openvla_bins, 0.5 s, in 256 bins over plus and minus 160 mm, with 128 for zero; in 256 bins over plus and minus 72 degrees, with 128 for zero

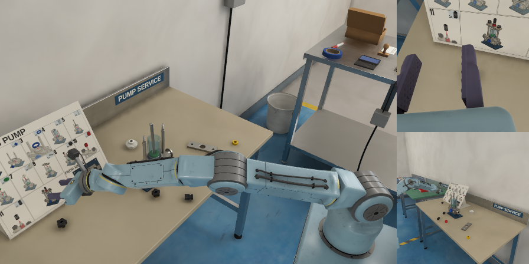R -412 157 1079, -91 13 38, 25 -56 79, 48. Base. Camera 1752, 5 -80 -59

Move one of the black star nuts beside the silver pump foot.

126 160 152 128 128 128 170 128 128 128
